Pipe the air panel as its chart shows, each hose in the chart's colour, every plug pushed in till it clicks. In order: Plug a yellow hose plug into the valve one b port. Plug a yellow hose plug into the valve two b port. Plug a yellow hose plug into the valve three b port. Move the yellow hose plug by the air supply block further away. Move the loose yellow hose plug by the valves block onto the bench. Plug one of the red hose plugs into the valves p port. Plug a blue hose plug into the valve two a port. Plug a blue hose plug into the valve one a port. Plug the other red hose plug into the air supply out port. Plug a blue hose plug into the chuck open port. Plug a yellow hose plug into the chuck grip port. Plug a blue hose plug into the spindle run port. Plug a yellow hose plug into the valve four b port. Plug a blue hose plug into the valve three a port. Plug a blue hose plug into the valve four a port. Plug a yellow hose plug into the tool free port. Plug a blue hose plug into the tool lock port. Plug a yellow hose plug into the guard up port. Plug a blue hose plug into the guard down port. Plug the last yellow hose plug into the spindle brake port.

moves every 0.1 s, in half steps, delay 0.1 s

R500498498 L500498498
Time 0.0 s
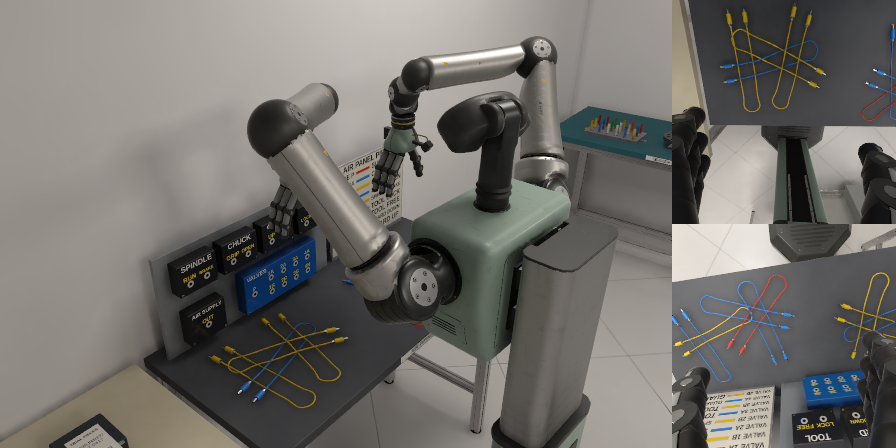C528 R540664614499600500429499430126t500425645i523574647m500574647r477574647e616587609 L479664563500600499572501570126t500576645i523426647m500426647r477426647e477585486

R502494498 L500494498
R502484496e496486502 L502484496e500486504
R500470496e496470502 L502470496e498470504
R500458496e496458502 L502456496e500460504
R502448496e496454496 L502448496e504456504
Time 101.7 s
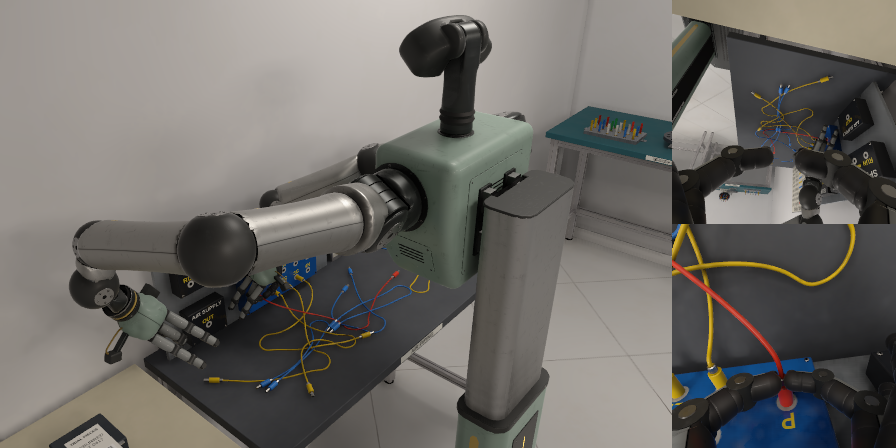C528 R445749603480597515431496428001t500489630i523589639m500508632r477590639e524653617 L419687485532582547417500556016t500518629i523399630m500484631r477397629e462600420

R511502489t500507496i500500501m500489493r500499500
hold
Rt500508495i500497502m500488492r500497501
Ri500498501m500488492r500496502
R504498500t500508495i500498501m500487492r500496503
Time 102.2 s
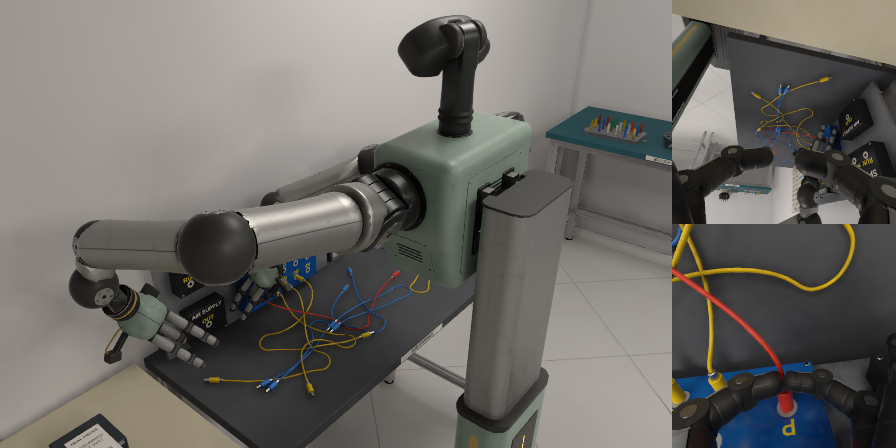C528 R445750602480597515430496428000t500490629i523588640m500507632r477588640e525654618 L419687485532582547417500556016t500518629i523399630m500484631r477397629e463600420

Ri500497502m500486491r500497502
Rt500509494i500496502m500485490r500497502
Rr500496502
Rt500510494i500497501m500484489r500496502
Ri500496502r500496502
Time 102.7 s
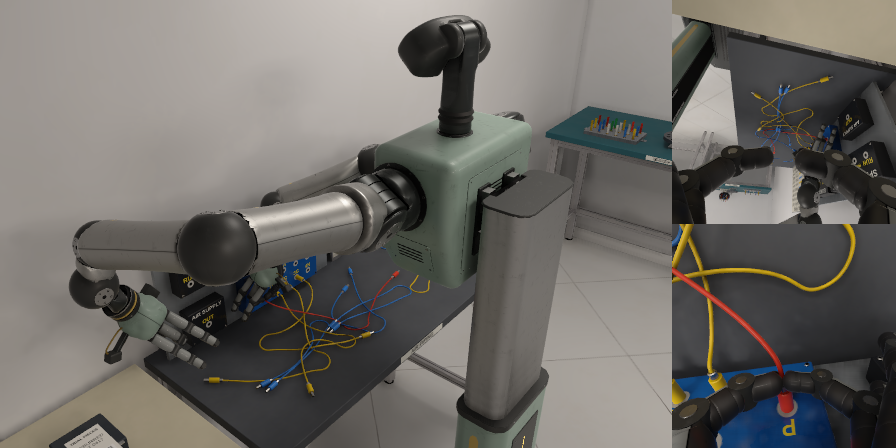C528 R445750602480597515430496428000t500490629i523583642m500506632r477582643e525654618 L419687485532582547417500556016t500518629i523399630m500484631r477397629e463600420

Ri500495502
hold
Ri500497501r500498501
Rt500508494i500502499m500486490r500501499
Rt500501497i500513494m500496495r500512494
Rt500494499i500516491m500506498r500514492
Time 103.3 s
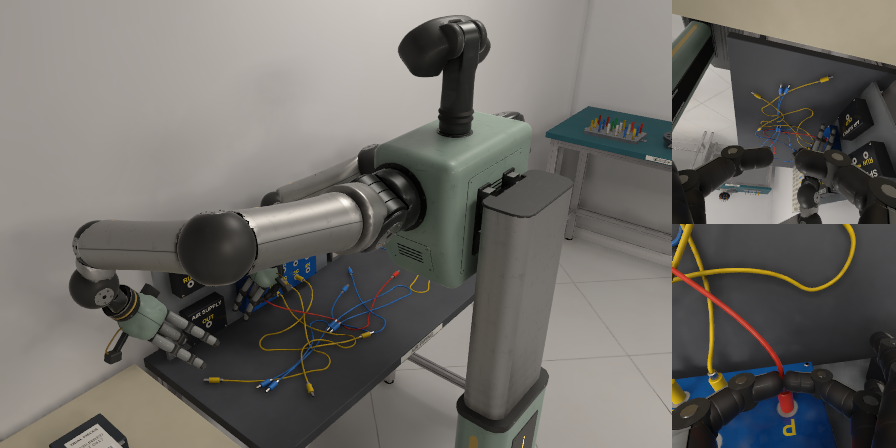C528 R446750602480597515430496428000t500490629i523580644m500507632r477580644e525654618 L419687485532582547417500556016t500518629i523399630m500484631r477397629e463600420

Rt500493500i500516490m500509499r500515490
Rt500492501m500510501r500510493
Rt500496501i500508494m500506501r500510492
R502498502t500498500i500505496m500502500
Ri500504496
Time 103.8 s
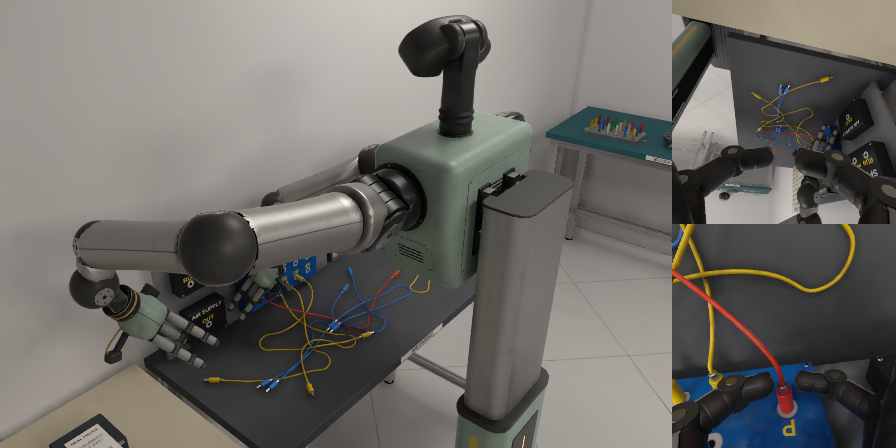C528 R446750602480597515430496428016t500483629i523599632m500516631r477601631e525654618 L419687485532582547417500556016t500518629i523399630m500484631r477397629e463600420

R509488495i500504497
R518474486i500503497
R540460483500488500500
R566452484498472500500
R581460495498456500500
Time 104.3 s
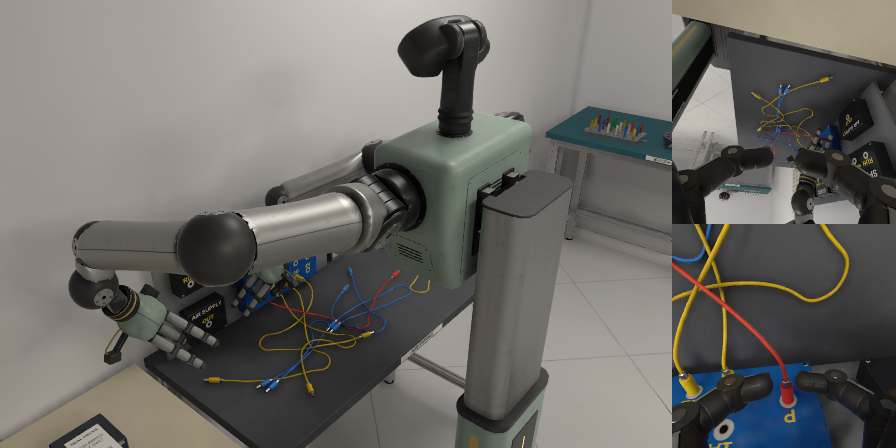C528 R453743598478597512438496422016t500482629i523602629m500516630r477602629e530652626 L419687485532582547417500556016t500518629i523399630m500484631r477397629e463600420

R586476508498444498500
R583490518498440498500
R580498521498438498500
R578504521498436498500e568482554
R576506521496438498500
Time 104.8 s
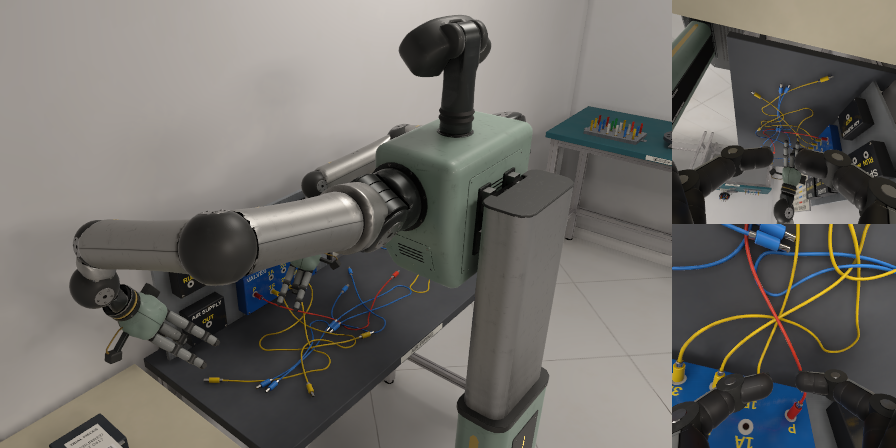C528 R473740602476597500483496402017t500482629i523603629m500516630r477602629e546649642 L419687485532582547417500556016t500518629i523399630m500484631r477397629e463600420

R576506523496438498500
R578508523498438498500
R574512523498440498500
R576518525498438498500
R574526523500438500500
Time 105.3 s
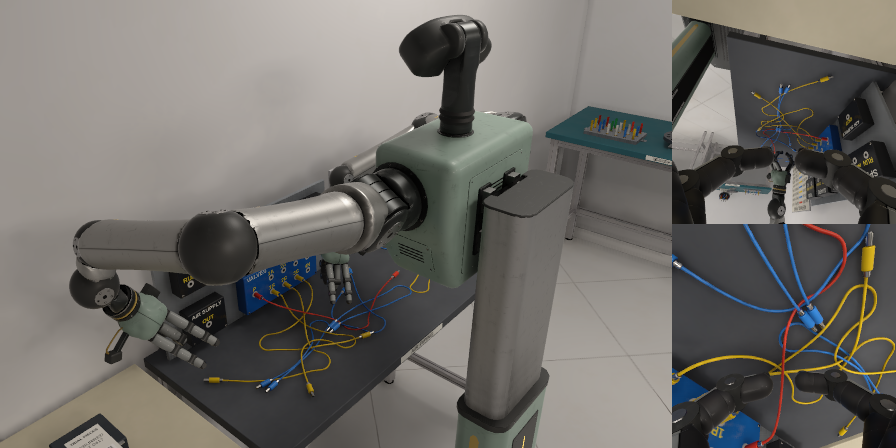C528 R493743607483598486539494408017t500482629i523603629m500516630r477602629e563645652 L419687485532582547417500556016t500518629i523399630m500484631r477397629e463600420

R574538523500438498500e535494512
R560552519500450498500e518504504
R541564513500466500500e504518496
R523560507500484500500
R510542503500494500500
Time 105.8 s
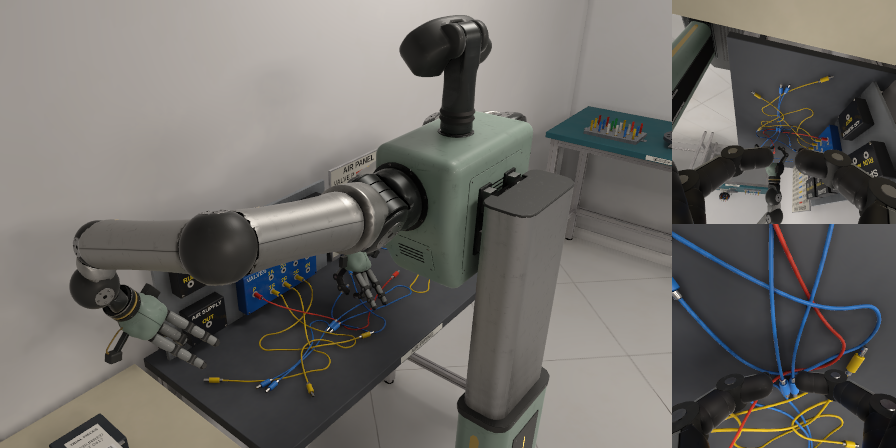C528 R508756612491598480575493434017t500482629i523603629m500516630r477602629e571646655 L419687485532582547417500556016t500518629i523399630m500484631r477397629e462600420

R502522500
hold
hold
R502502500
R500518504
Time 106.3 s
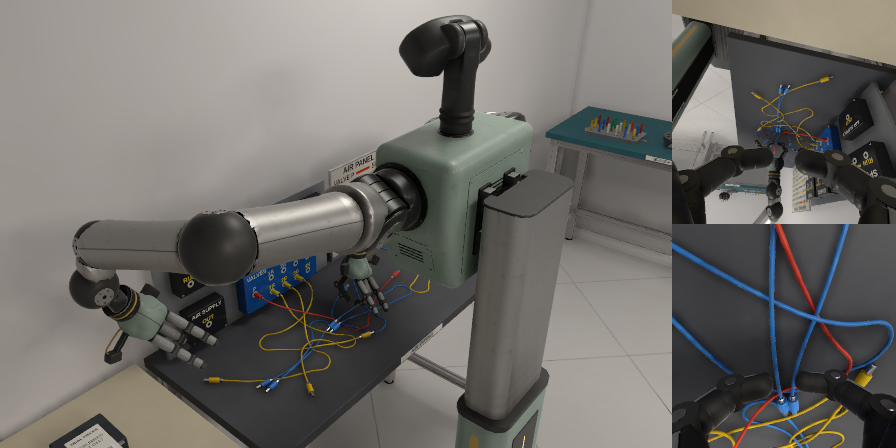C528 R508761612492598480576493435017t500482629i523603629m500516630r477602629e571649654 L419687485532582547417500556016t500518629i523399630m500484631r477397629e462600420

R499534506498500500500
R500534504
R502524502
R502512502
R502502500
